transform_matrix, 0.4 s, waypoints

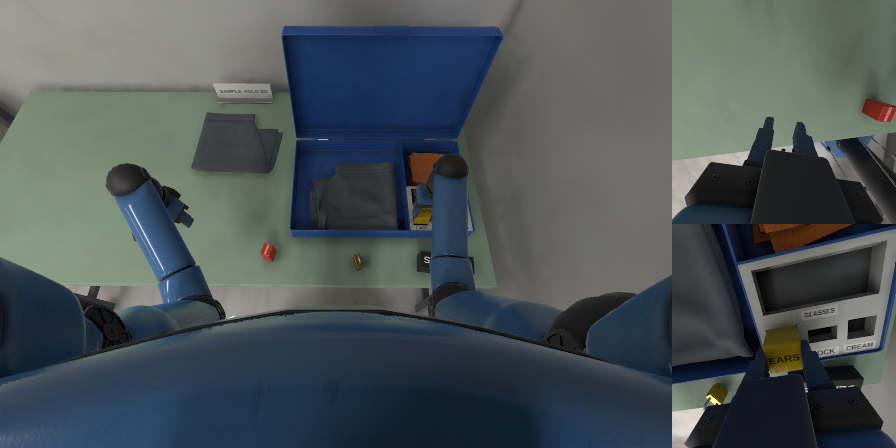R 495 -267 96, 0 0 -100, -1 -100 0, 45. L 441 422 161, 9 0 -100, -35 -94 -3, 30. Base. Head 0 66. Camera 89 0 912, 41 0 -91, 0 -100 0
right matrix: 1.000 -0.012 0.003 0.495 -0.012 -1.000 0.000 -0.267 0.003 0.000 -1.000 0.096; gripper: 0.045
left matrix: 0.932 -0.352 0.085 0.441 -0.353 -0.936 -0.004 0.422 0.081 -0.027 -0.996 0.161; gripper: 0.030
base: 0.000 0.000 0.000
head: 0.000 1.148

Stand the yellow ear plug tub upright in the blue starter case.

right matrix: 1.000 -0.012 0.000 0.494 -0.012 -1.000 0.002 -0.267 0.000 -0.002 -1.000 0.094; gripper: 0.035
left matrix: 0.932 -0.352 0.086 0.441 -0.353 -0.936 -0.003 0.423 0.081 -0.027 -0.996 0.161
base: 0.000 0.000 -0.001
head: 0.002 1.146
